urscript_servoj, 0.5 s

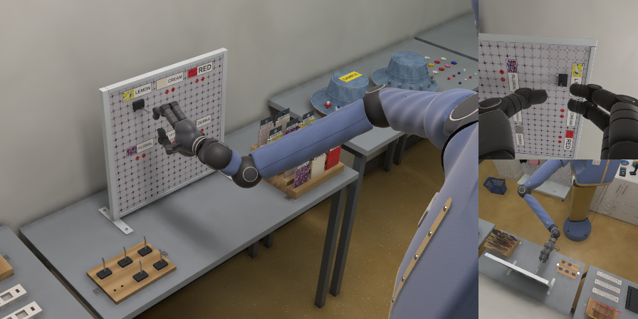R joints 44 59 -74 100 55 -52 49, 928 -555 1165, 89 -45 -5, 4 -3 100, 34, tips 0 -30 158, 15 28 160, -15 27 160. Torso joints 914. Base. Camera 221 834 2076, 25 -79 -56, -94 -34 5
servoj([0.7599, 1.0306, -1.2894, 1.7487, 0.9630, -0.9106, 0.8530])
rq_move(197)
set_thumb([0.000, -0.030, 0.158])
set_index([0.015, 0.028, 0.160])
set_middle([-0.015, 0.027, 0.160])
set_torso([0.914])
set_base([0.000, 0.000, 0.0000])

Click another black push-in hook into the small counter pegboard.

servoj([0.6804, 0.9793, -1.1388, 1.8358, 0.4992, -1.1704, 1.1101])
rq_move(198)
set_thumb([0.000, -0.029, 0.158])
set_base([0.000, 0.000, -0.0006])
